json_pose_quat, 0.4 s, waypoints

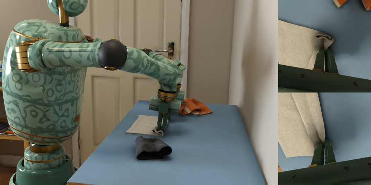R 532 -85 819, -13 1 -99, 99 -3 -13, 5. L 536 87 819, -14 1 -99, 99 -1 -14, 5. Base. Camera 684 -1292 1217, -19 96 -21, 98 20 1
{"right": {"position": [0.532, -0.085, 0.819], "rotation": [0.050, -0.715, -0.696, 0.045], "gripper": 0.005}, "left": {"position": [0.536, 0.087, 0.819], "rotation": [0.054, -0.710, -0.701, 0.048], "gripper": 0.005}, "base": [0.000, 0.000, 0.000]}

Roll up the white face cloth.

{"right": {"position": [0.527, -0.086, 0.817], "rotation": [0.050, -0.715, -0.696, 0.047], "gripper": 0.000}, "left": {"position": [0.531, 0.087, 0.817], "rotation": [0.056, -0.710, -0.701, 0.048], "gripper": 0.000}}
